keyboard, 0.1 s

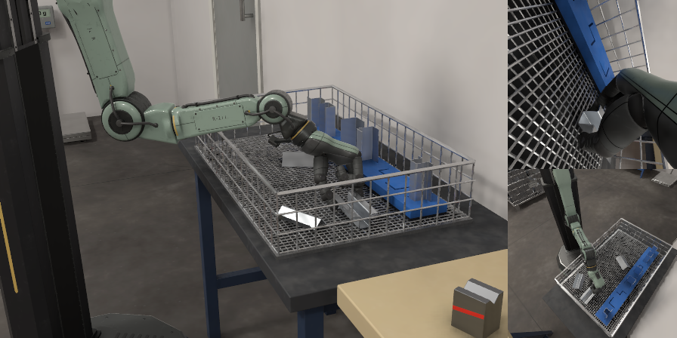R 180 605 1340, 16 86 -49, 96 -1 29, 20, tips 20 28 148, 20 81 149, 8 52 84, -13 48 75. Base. Camera 644, -1 36 93, 100 4 0

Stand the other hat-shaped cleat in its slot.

> d2 r9 s4 k1 x16 middle 0 0 -2 ring 0 1 -1
